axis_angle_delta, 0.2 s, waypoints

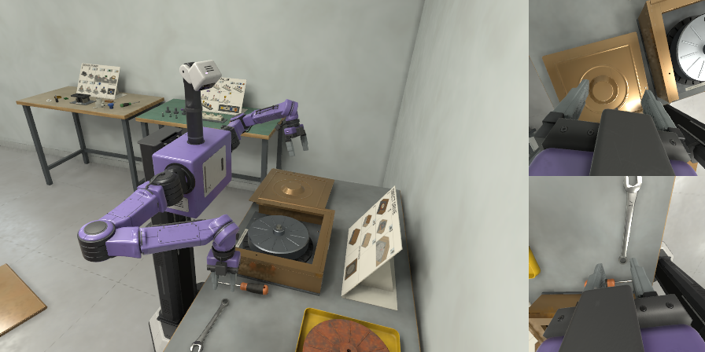R 340 -376 125, 2 -5 -100, -98 -21 -1, 45. L 377 407 275, 34 -16 -93, -43 -91 0, 94. Base. Camera 689 -1083 941, -27 84 -47, 94 33 3

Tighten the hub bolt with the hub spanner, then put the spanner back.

right position: -2.2 1.4 -2.1; rotation: 0.19 0.04 -0.98 15.1
left position: 0.0 0.0 0.0
base: 0.0 0.0 0.0
